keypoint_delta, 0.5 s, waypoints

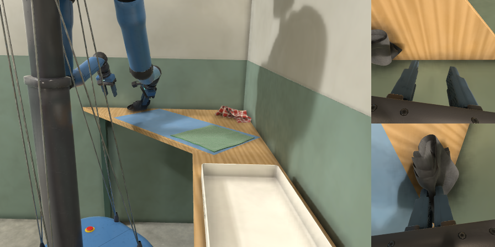R -235 383 1744, -32 82 47, -47 -57 68, 10. L -425 339 1749, 11 91 41, -96 0 27, 47. Base. Camera 1241, 1 28 96, 100 -2 0

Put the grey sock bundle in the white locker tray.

R455363518530495524532500516 L500500500 B500500500
